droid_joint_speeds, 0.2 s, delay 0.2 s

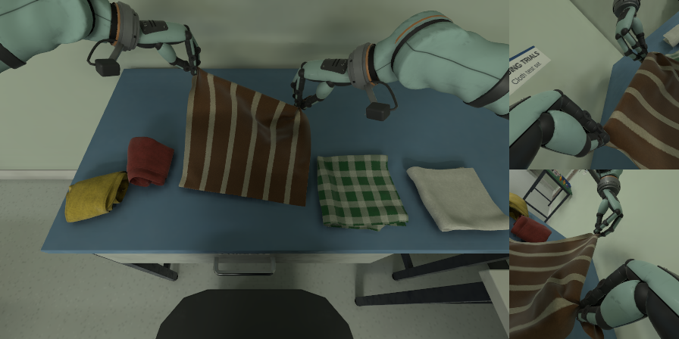R joints 72 67 -53 115 97 -49 17, 515 -90 978, 14 24 -96, 49 83 28, 0, tips 13 30 105, 18 41 105, 5 42 105. L joints 80 69 -58 101 118 -47 -5, 571 120 1010, 16 -28 -95, -47 83 -32, 0, tips 11 -39 103, 17 -36 103, 3 -42 107. Torso joints 195. Base. Head 0 48. Camera 166 0 1299, 52 0 -86, 0 -100 0

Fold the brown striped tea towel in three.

[0.15, 0.15, -0.01, 0.12, 0.23, 0.07, -0.03, 1.00, 0.000, 0.000, 0.000, 0.000, 0.000, 0.000, 0.000, 0.000, 0.000, 0.05, 0.14, 0.13, 0.12, 0.25, -0.10, 0.00, 1.00, 0.000, 0.000, 0.000, 0.000, 0.000, 0.000, 0.000, 0.000, 0.000, -0.004, 0.000, 0.000, 0.00, 0.00, 0.00]
